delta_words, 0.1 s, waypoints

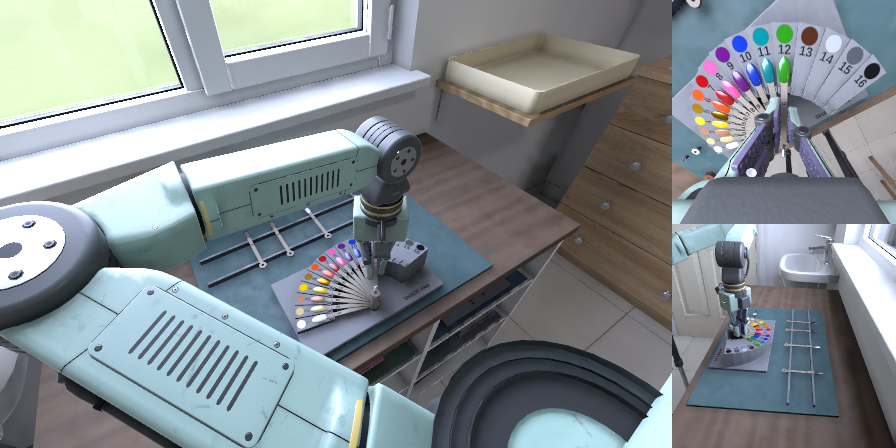R 59 466 360, 0 100 0, 100 0 -8, 7. Base. Camera 546, -2 70 71, 100 3 0

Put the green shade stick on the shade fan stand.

R right 0 tipaway 0 close 7 B500500500
